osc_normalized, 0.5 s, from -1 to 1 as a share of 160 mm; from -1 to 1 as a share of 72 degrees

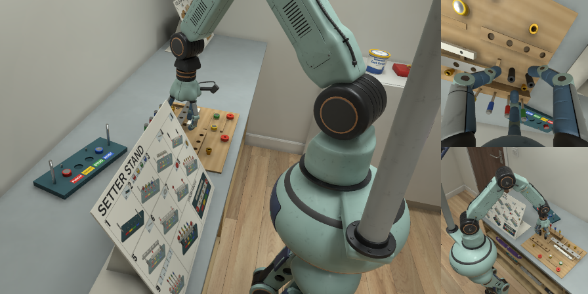R 411 -243 108, -2 -1 -100, 20 98 -1, 53, tips 0 -34 147, 30 17 146, -31 18 147. Base. Camera 172 728 688, 10 -83 -56, -98 -18 10

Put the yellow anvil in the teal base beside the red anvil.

[-0.343, -0.586, -0.141, 0.016, -0.007, -0.061, 0.25, 0.000, 0.000, 0.000, 0.000, 0.000, 0.000, 0.000, 0.000, 0.000, 0.000, 0.000, 0.000]
